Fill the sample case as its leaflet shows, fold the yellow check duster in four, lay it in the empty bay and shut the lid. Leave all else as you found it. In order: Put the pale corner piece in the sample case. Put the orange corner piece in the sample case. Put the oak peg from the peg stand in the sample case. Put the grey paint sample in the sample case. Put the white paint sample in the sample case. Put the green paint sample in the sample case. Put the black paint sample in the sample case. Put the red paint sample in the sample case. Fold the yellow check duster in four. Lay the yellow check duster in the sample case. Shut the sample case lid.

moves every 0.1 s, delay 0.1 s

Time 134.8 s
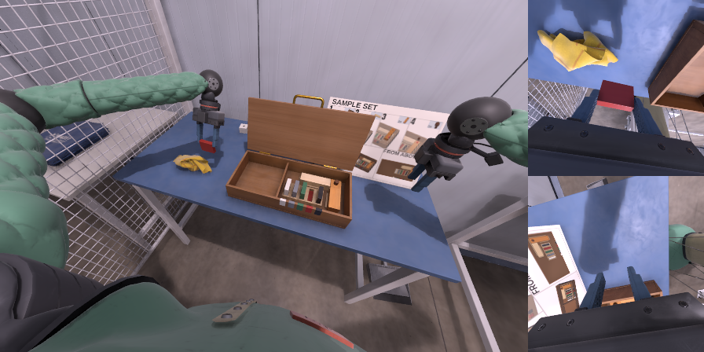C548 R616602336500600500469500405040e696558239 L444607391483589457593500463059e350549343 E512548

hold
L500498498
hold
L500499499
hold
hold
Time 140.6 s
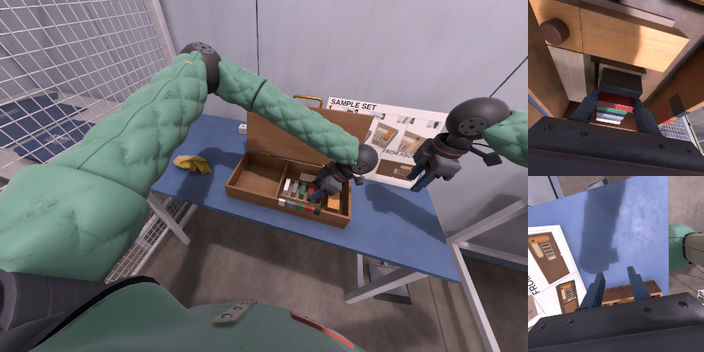C548 R615602336500600500469500405040e694558240 L546632352455588514469500405059e459535378 E512548

hold
hold
L499499499
L499501499
L499503499
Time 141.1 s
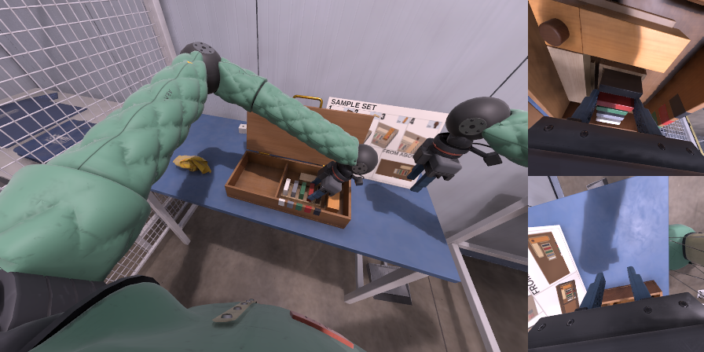C548 R615602336500600500469500405040e694558240 L546632352455588514469500405059e459535378 E512548

L499503499
L499502499
L499499499
hold
hold
hold
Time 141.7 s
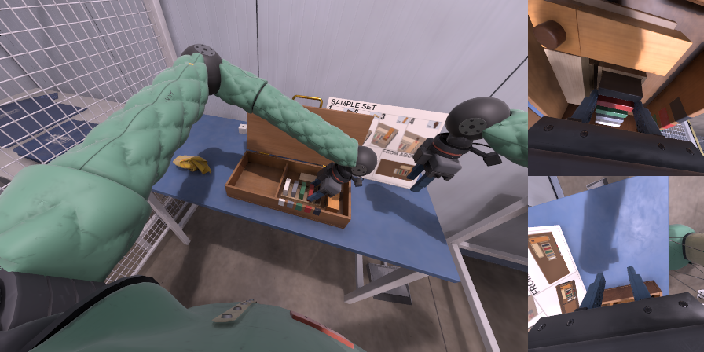C548 R615602336500600500469500405040e694558240 L546633352455588515469500405059e459536378 E512548

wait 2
L498499500500500500514
L498499500500500500508
hold
L499498499
hold
L499493499
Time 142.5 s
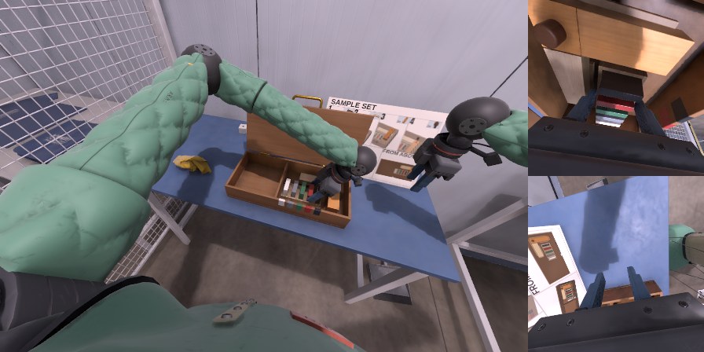C548 R615602336500600500469500405040e694558240 L546633352455588514469500405067e459536378 E512548

L499487499
L499477499
L498470499
L496466500
L491467501499500500463
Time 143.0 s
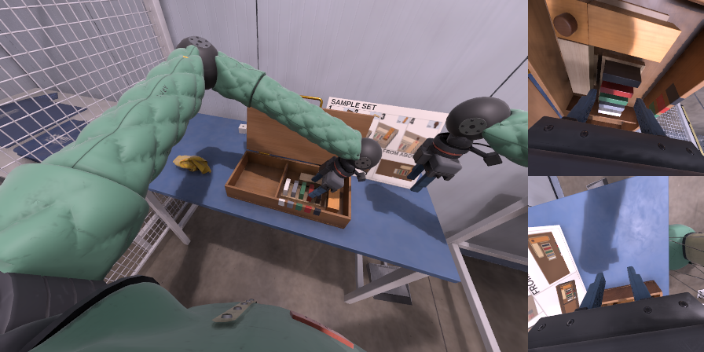C548 R615602336500600500469500405040e694558240 L546625352455588515469500405067e457531378 E512548

L478476504497499499500e476488500
L465487509495499498500
L454496513493499498500
L449499514492499498500
L447499514492498497500e441508496
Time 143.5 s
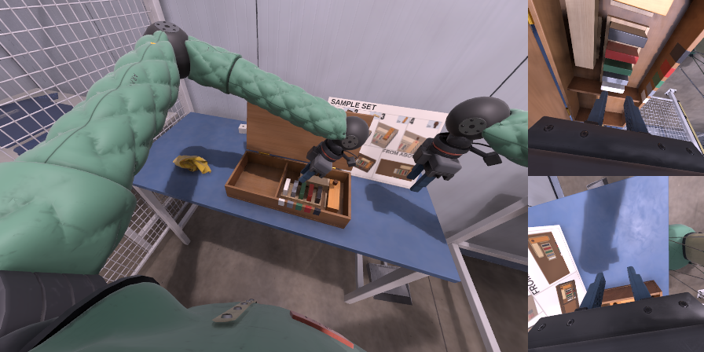C548 R615602336500600500469500405040e694558240 L532615356457590508470495405030e438526378 E512548

L450499513493499497500e444505493
L450499512492499498500
L449499513492499498500
L449499513492499498500
L448499514492500498500e447506483
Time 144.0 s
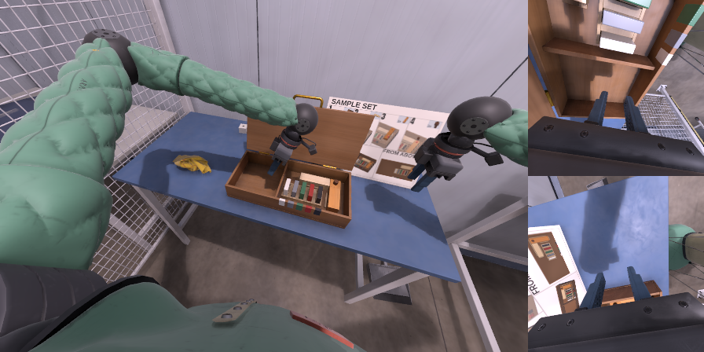C548 R615602336500600500469500405040e695557239 L505615363462592494472482406030e405529373 E512548

L448499514492500498500e451505481
L449498514492500499500e455507481
L448498514492500499500e456509479
L449498514492500499500e461508479
L449499517492500498500e463508478
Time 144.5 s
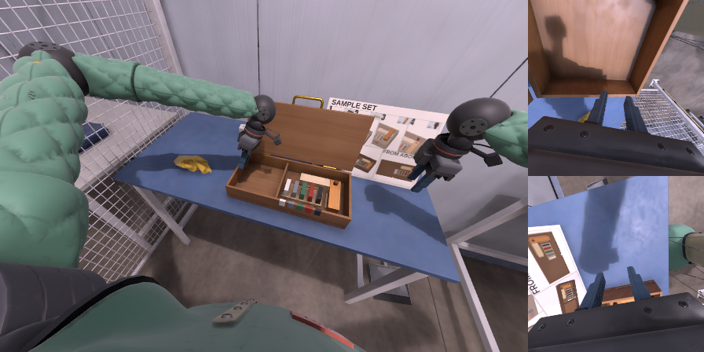C548 R616602336500600500469500405040e696558239 L478615371466592480471469410030e377533362 E512548

L452498519492500498500e469505480
L451499523492500499500
L454498526491501499500
L455498530491501499500
L457498532492501499500e492504494
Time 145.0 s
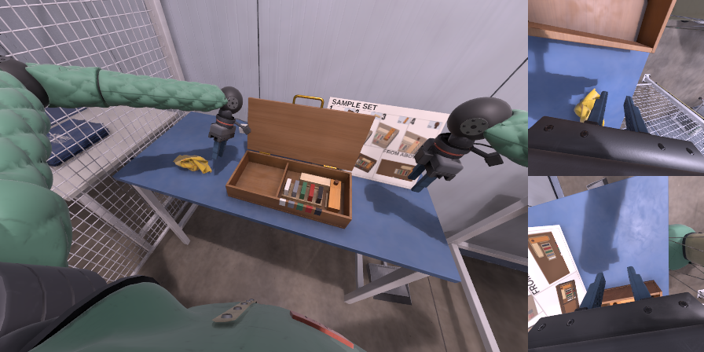C548 R616602336500600500469500405040e696558239 L452614383468588465469456416030e358536350 E512548

L461498533492501499500e497502498
L462497537492501499500e503503503
L465499537492502499500e509504508
L466499538492502499500e516492512
L467502536492502499500e519491514
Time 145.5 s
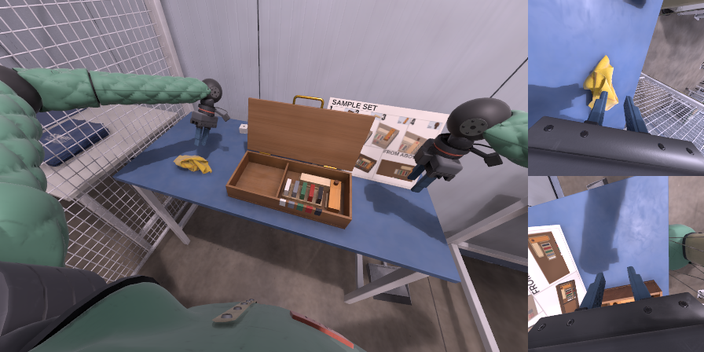C548 R616602336500600500469500405040e696558239 L431614402470582452466444425030e355537347 E512548

L471506533494501500500e519500515
L480515522496501500500e517511515
L488523513498501500500e515513513
L494522505
L498514501
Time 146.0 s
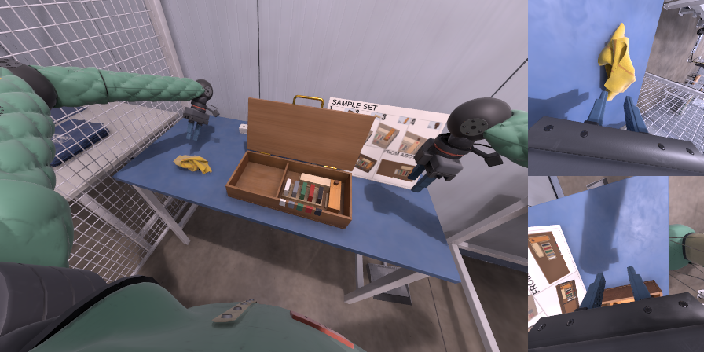C548 R616602336500600500469500405040e696558239 L418621416471577443464436432030e361538351 E512548

L500506499
L501502499
hold
hold
hold
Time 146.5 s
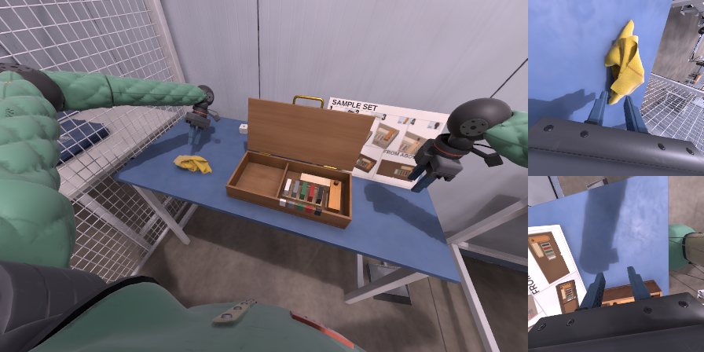C548 R616602336500600500469500405040e696558239 L418625417470577444464436432030e362540352 E512548

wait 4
R494499501500499500500 L498504495
R486499503500498500500 L496509491
R472500508500496500500 L494515487
R461500512500495499492 L492518484
R452501514500494499500 L491520483e497508498
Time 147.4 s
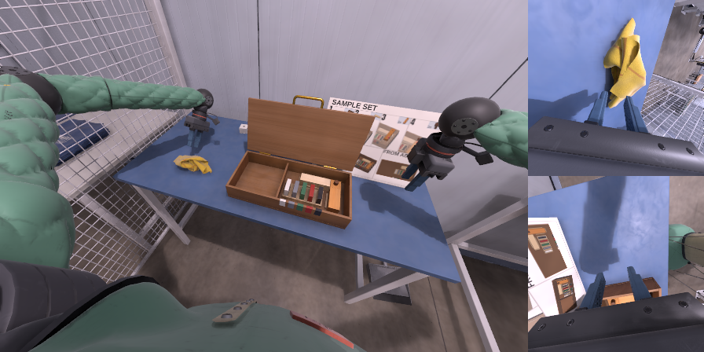C548 R610603338500600500472500404040e695559245 L416629414470577444464436432030e360541351 E512548

R449501515500493500500 L491519484
R448501515500493501500e479510559 L494513488
R448501515500493500500 L496508491
R449501515500494500500 L499503495500500500500
R448501516500493500500 L499501497500500500470
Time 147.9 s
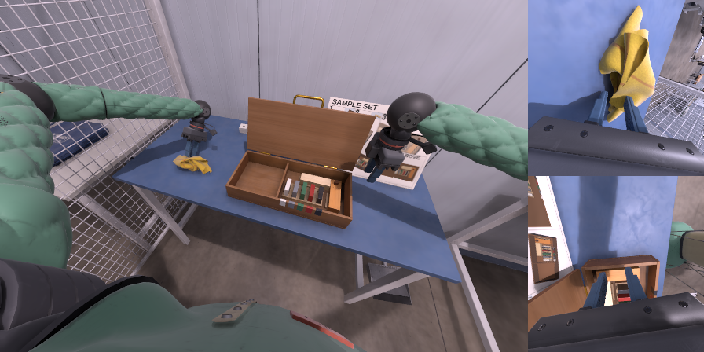C548 R584603346501600499484500401032e685564274 L413638407470577444464436432030e356544348 E512548

R449501516500493501500 L500499498
R449501515501493501500e465509551
R450501514501494500500e464506549
R449501514501493500500e461506548
R449502515500493501500e459508545
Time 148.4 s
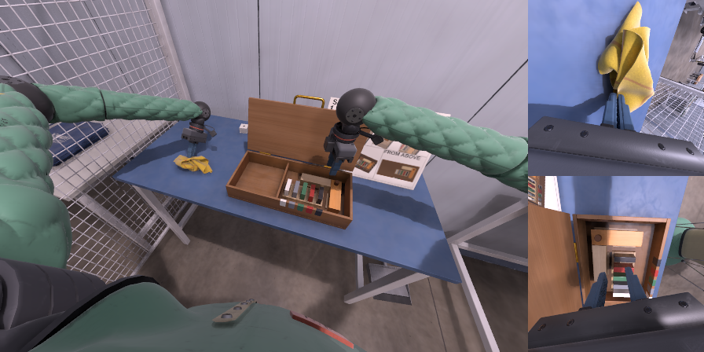C548 R556605355501600500496500400032e668569302 L413639406470577444464436432002e356544347 E512548

R450501515500493501500e458506542
R450501515500493500500
R450501515501494500500 L501497499
R448501515501494501500 L501494498502500499500
R449501515501493501500 L500491497504500498500
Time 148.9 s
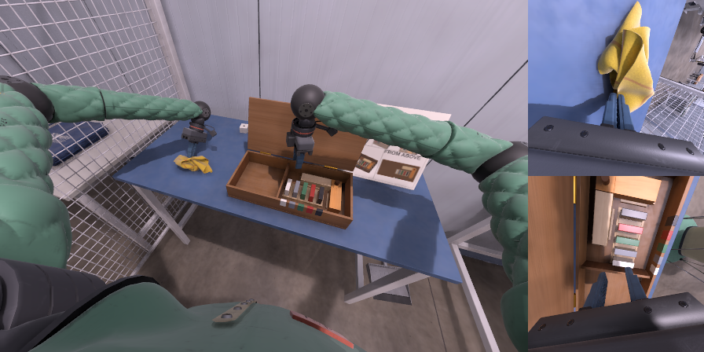C548 R528606364501600499509499400032e646571325 L413639406470577444464436432002e356544347 E512548

R449501515500493501500e451501531 L498484495509500496500
R450500515500493500500 L497478493513500493500
R449500515501493500500 L496473491515499492500
R450501515501493501500 L495473490516499492500e473495471
R451501515501494501500 L493474488516497492500e472496467
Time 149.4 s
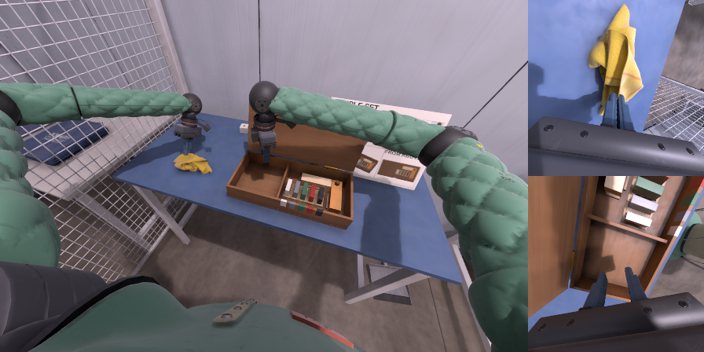C548 R500607372501600499522499402032e620571340 L412630403478588459459453422002e345541335 E512548

R451501515501494500500 L490474485515495492500e469499460
R450502516500493500500 L487476481515493492500e468505455
R449501516500493501500 L484477479515491493500e468507451
R451500515501493501500 L482480477514489494500e473508453
R451501515501493501500 L479483476513488495500
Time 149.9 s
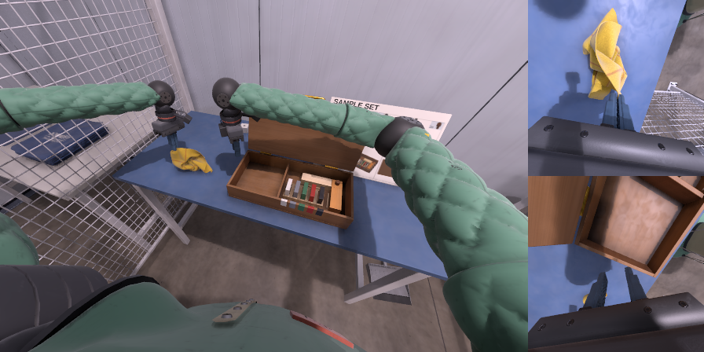C548 R473609381501600499534499406032e594570350 L406618396494599485463484408002e327541310 E512548

R452501515501494501500 L476491477509487497500
R456504514501494500500e450498505 L474499479506487499500
R466511511501495500500e458500503 L475503482503487500500
R479516507501497501500 L478505485501488500500
R492516503 L485504490500492500500
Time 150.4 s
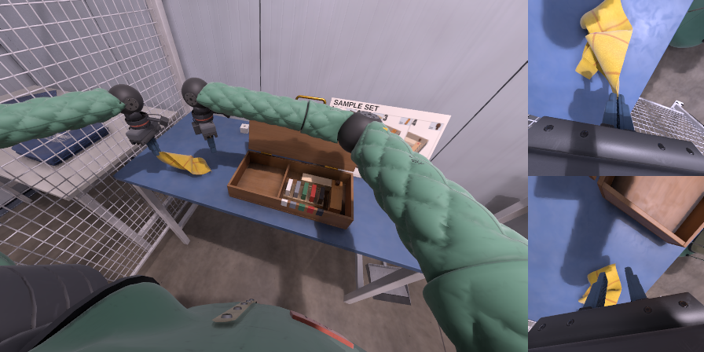C548 R449612389501600500545499410032e570568354 L394615385500600500486500401002e317548285 E512548

R499510501 L492502494500495500500
R501505499 L497500496
R501502498500500500500 L499499497
hold
hold
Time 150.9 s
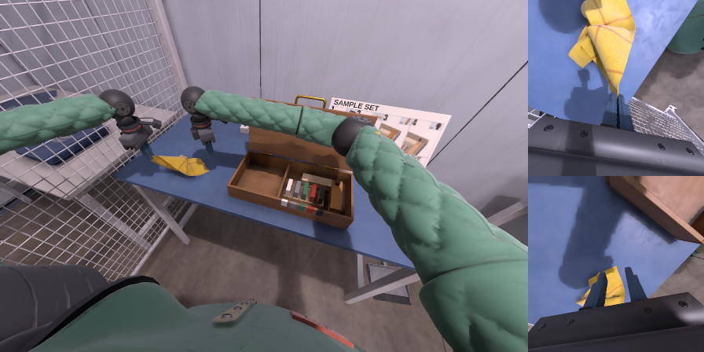C548 R447618390500600500545500411032e568572354 L389617382500600500495500400002e314550280 E512548

hold
R501498499
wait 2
R502498499
R503498498 L502498498
R503498498
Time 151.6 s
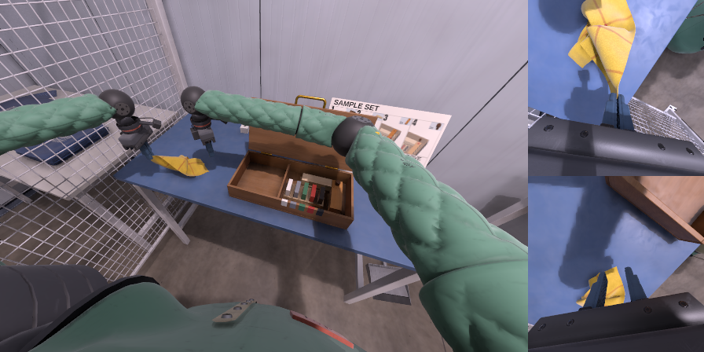C548 R447618391500600500545500411032e568571354 L389617382500600500494500400002e315550280 E512548

hold
L501498499
hold
R500500499
R498504497500499500500
R494509496500498500500
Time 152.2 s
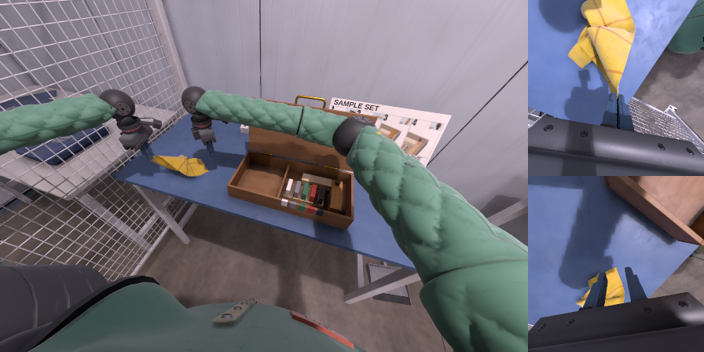C548 R447618390500600500545500411032e568572354 L389617382500600500494500400002e315550280 E512548

R487517494500496500500
R482523493500495500500
R481526493500495500500
R482526494501496500500e476511497
R488527495501497500500
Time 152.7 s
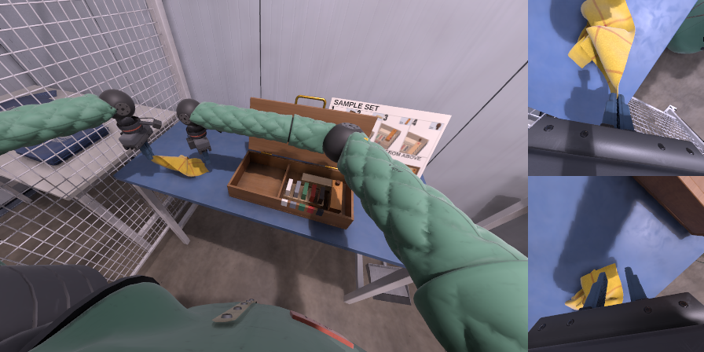C548 R440628388501600499552499414032e561577353 L389617382500600500494500400002e315550280 E512548

R494525496500498501500
R498524498500499501500
R500520499
R501513499
R501506499
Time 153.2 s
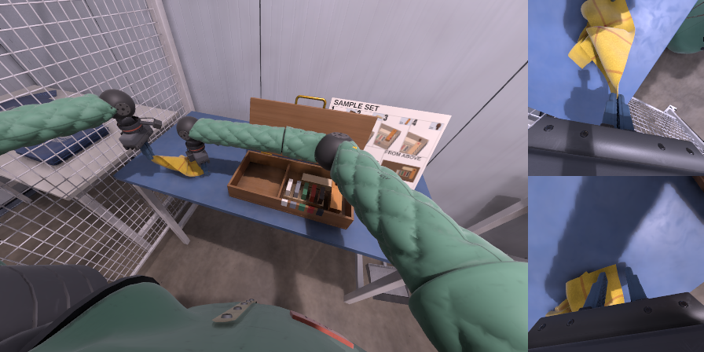C548 R436643387500600500554499416032e557584351 L389617382500600500494500400002e315549280 E512548

R501504498
hold
R501505499499500500468
hold
hold
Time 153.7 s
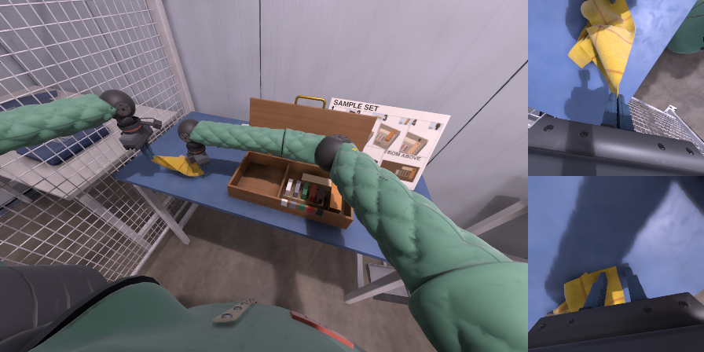C548 R436644387500600501554501416031e557585351 L389617382500600500494500400002e315550281 E512548

hold
hold
hold
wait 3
R502502497500498499500 L500496499
R502497496500495499500 L500495499
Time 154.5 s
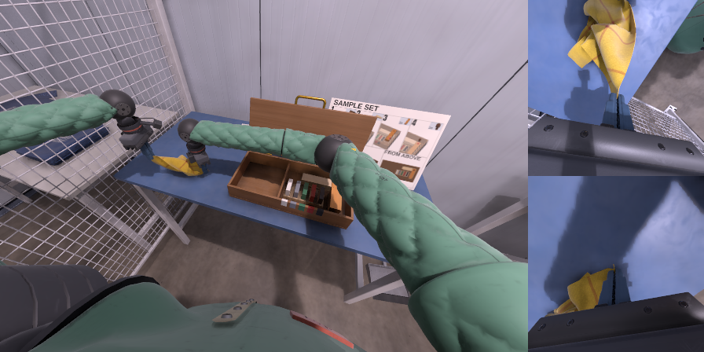C548 R436644388500600500554500416002e557585351 L389617382500600500494500400002e315550281 E512548

R503489495500490500500e497492502 L499492500
R503480494500486500500e499487503 L498488500500501500500
R504474493500483500500e500486503 L497486499
R503473492499481500500e498486503 L496486499501501500500
R503472493499481500500 L496485500
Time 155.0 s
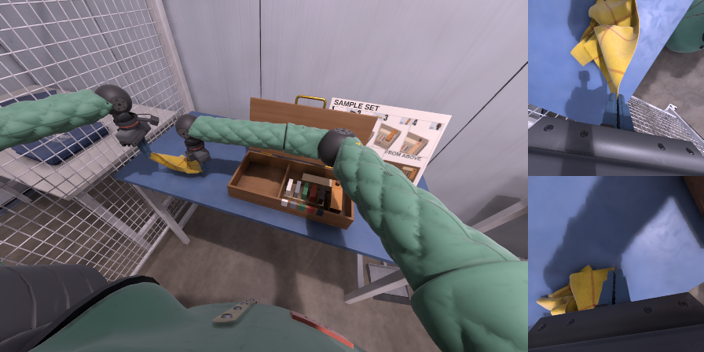C548 R437637385500600501570500429002e559579352 L388613382500600500493500400002e315549279 E512548

R503472493500481500500 L496486500500501500500
R503473493500481500500 L497487500
R504473494500482500500 L497487500500501500500
R504473494500482500500 L497486500500501501500
R503473494499482500500 L497486499500501501500
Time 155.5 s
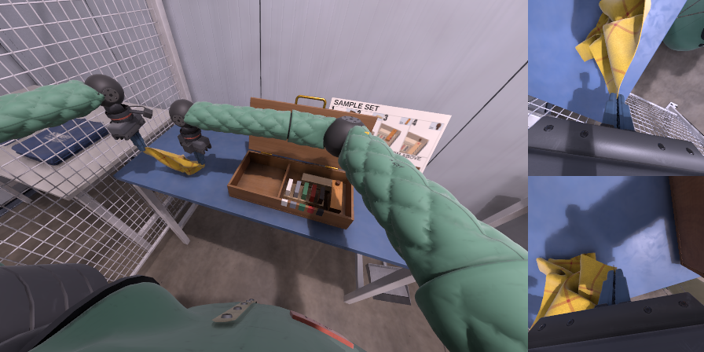C548 R438623382500600500591500458002e562571354 L385607383501600500492501400002e314549278 E512548

R503473493499481500500 L497485500500501500500
R503474492500480500500e496485502 L497485500500501500500
R502474493500481500500e495483502 L498484500500501500500
R501475493500482500500 L498483501500501500500
R501476492500481500500 L498483501500501500500
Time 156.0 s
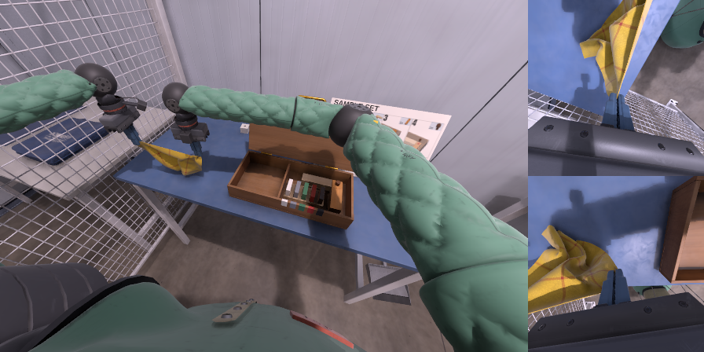C548 R439610379500600500600500491002e564562355 L384600383500600500489500401002e314549278 E512548

R502476493500481499500 L498483500
R502477493500481499500 L499482500500501501500
R502477492500481500500 L499482501
R502476492500481500500 L498483501500501500500
R502477492500481499500 L498483501
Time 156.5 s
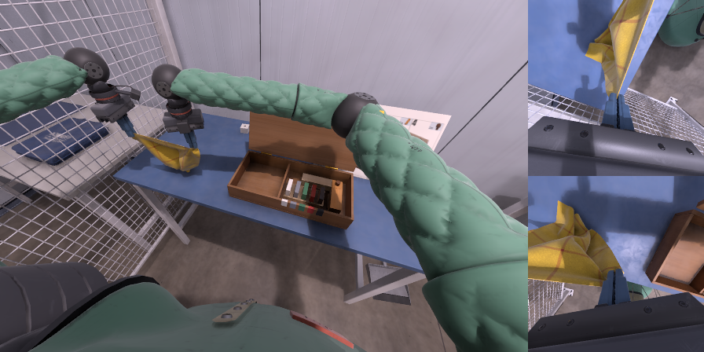C548 R439597376500600500596500526002e564556355 L383591384500600500488500401002e315548279 E512548

R502478492500480499500 L497482501501501501500
R503477492500480499500 L497481502
R504477492500481499500e495487501 L497482502500501501500
R505478492499480498500 L496481502
R505478492499480498500e495482500 L496481502501501502500
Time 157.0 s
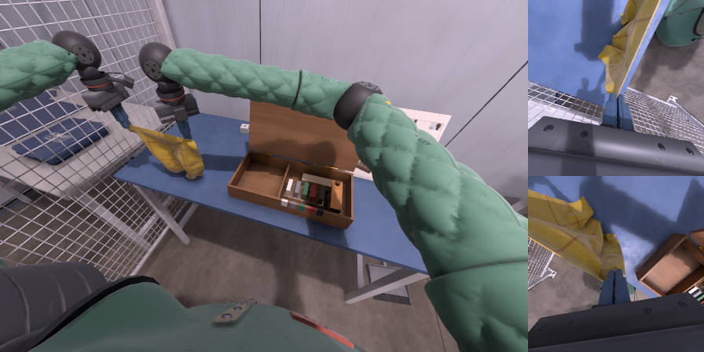C548 R438585372499600501582501558002e563549356 L383583385502600500485500401002e315547280 E512548

R505479492500480498500e497470499 L495481502e502496507
R505479491500480498500e498470498 L494480502
R506482491499481498500 L493483502501500502500
R506482493499483497500 L493482504
R507486493499486497500 L493486503501500503500
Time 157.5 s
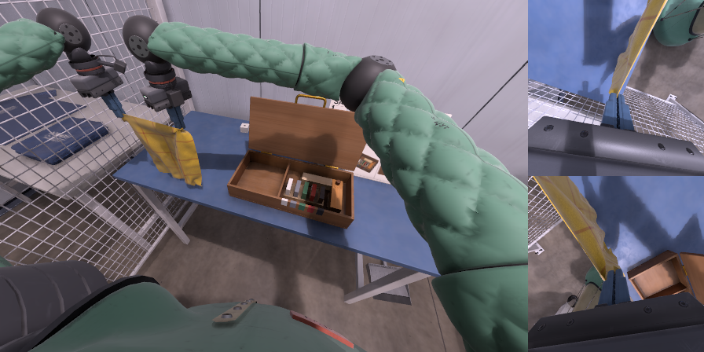C548 R437574370498600501558501582002e563536355 L383573386503600500483500401002e315545282 E512548

R508491493499490497500 L493490503
R509494494499493497500
R509497495499495497500 L492497502
L492497502
hold
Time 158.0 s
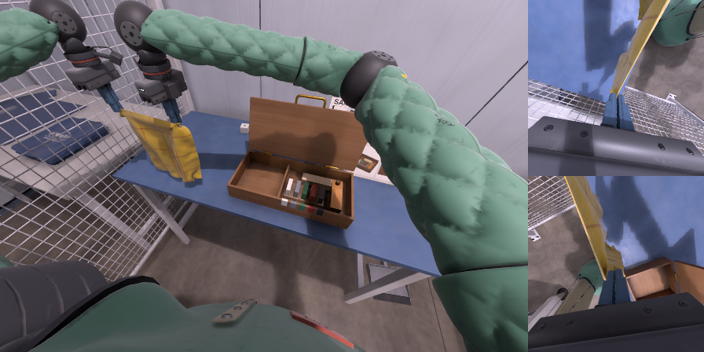C548 R436569368497600501546500589002e562535355 L383569386503600499482499402002e316544283 E512548

hold
hold
hold
hold
hold
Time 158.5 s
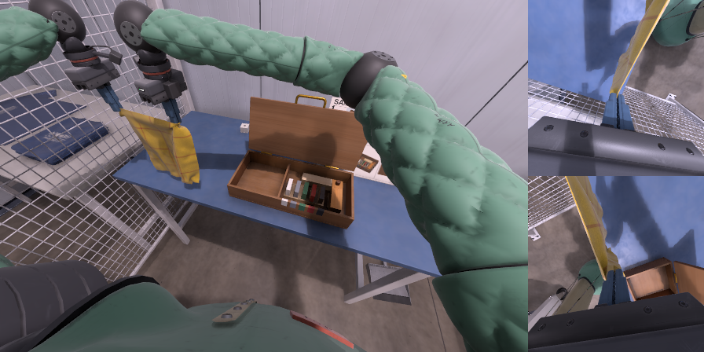C548 R436569368497600501545500589002e563535355 L383569386503600499482499402002e316544283 E512548

hold
hold
hold
hold
hold
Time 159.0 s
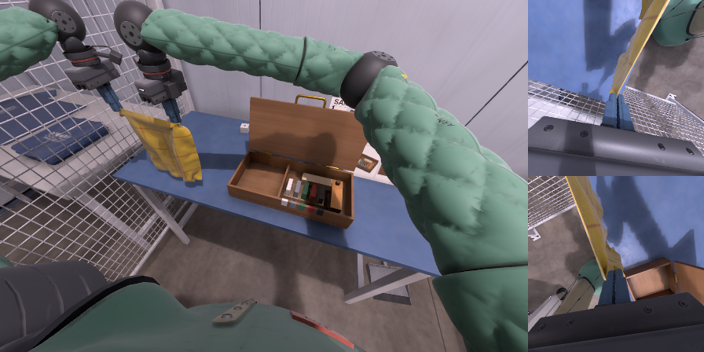C548 R436569368497600501545500589002e563535355 L383569386503600499482500402002e316544283 E512548

hold
hold
hold
hold
hold
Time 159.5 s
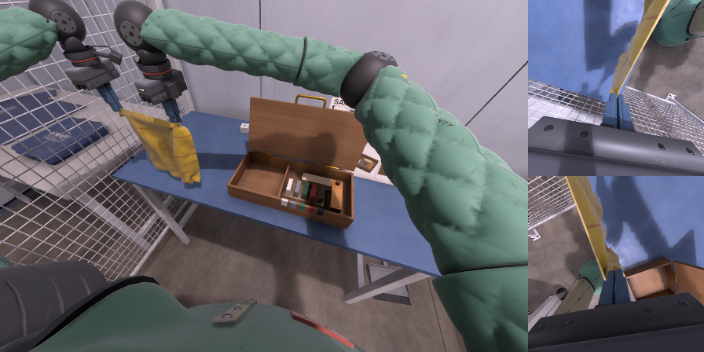C548 R436569368497600501545500589002e563535355 L383569386503600499482500402002e316544283 E512548

hold
hold
hold
hold
hold
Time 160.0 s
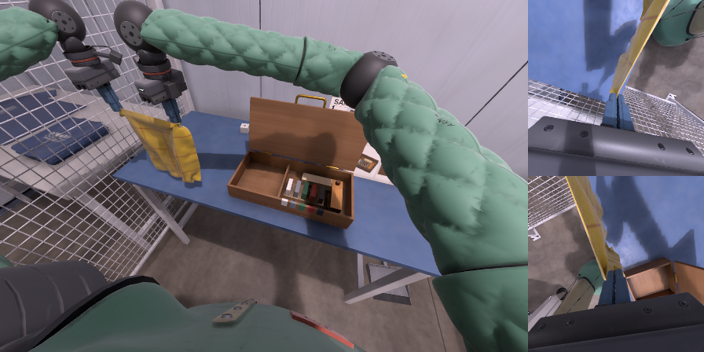C548 R436569368497600501545500589002e563535355 L383569386503600499482499402002e316544283 E512548

hold
hold
R509499496499502498500
R508499497500508499500
R509500497500514499500
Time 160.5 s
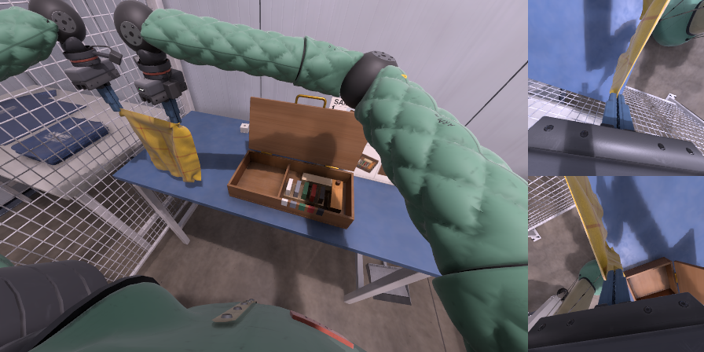C548 R436569368496600501548501588002e563535355 L383569386503600499482500402002e316544283 E512548

R509500496499519497500
R508500496498524497500
R507499496498527497500e494497500 L492499502
R508500497499528497500e495496500
R507500497499528497500e495497500
